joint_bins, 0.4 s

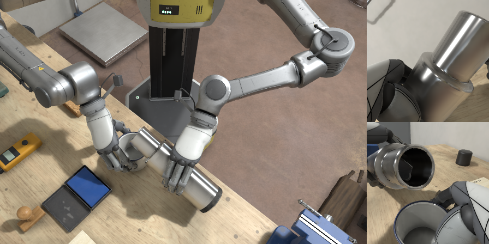R joints 73 76 -73 108 -104 38 -112, 624 -179 54, 1 50 -87, 100 -2 0, 75, tips 11 5 134, 25 97 135, 7 96 135, -11 92 131. L joints 83 40 -85 105 24 -52 84, 721 -67 88, 36 -19 -91, -81 43 -40, 52, tips 13 -16 133, 26 -81 135, 7 -86 135, -11 -92 131. Torso joints 651. Camera 1010 -123 806, -53 11 -84, 9 99 7

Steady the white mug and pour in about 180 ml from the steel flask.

128 128 128 128 128 128 128 147 128 128 128 128 128 128 128 128 128 128 128 128 128 125 123 127 118 121 124 90 128 127 127 128 128 128 128 128 128 128 128 128 128
